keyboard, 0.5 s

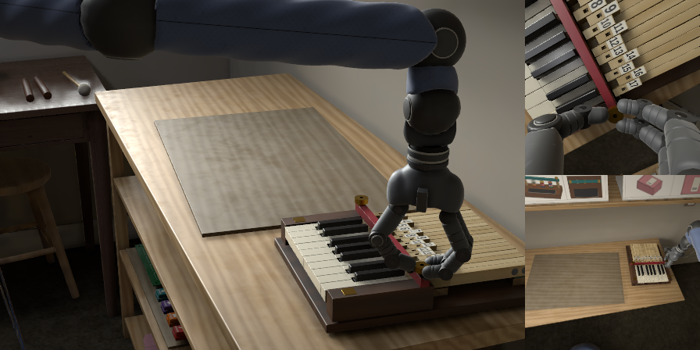R 234 638 1190, -1 100 1, 96 1 -28, 10, tips 0 -17 157, 15 16 159, -15 16 159. Base. Camera 714, 0 37 93, 100 1 0

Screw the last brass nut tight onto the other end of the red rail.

> d1 f1 w1 e13 x10
